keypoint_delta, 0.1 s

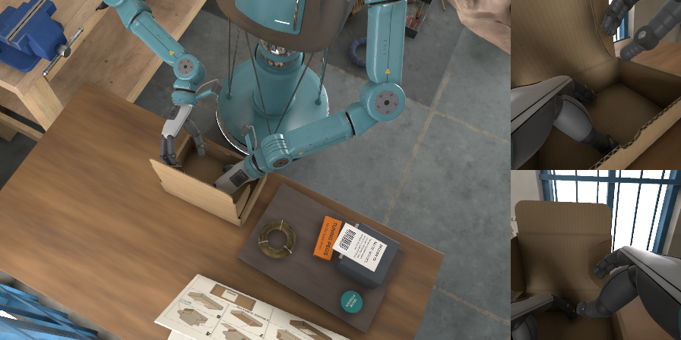R -129 1114 490, 32 68 -66, -70 -29 -65, 61, tips 15 9 124, 21 85 126, 5 85 126. L -68 1232 472, -44 86 26, 60 6 80, 86, tips 16 3 125, 21 -98 126, 4 -99 125. Base. Camera 1252, 3 92 38, 100 -3 0

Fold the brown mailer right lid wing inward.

R491501534506502508502502499t500500500i500501500m499499499 L501508502505500503499500497t494504499i499501500m499499500 B500500500
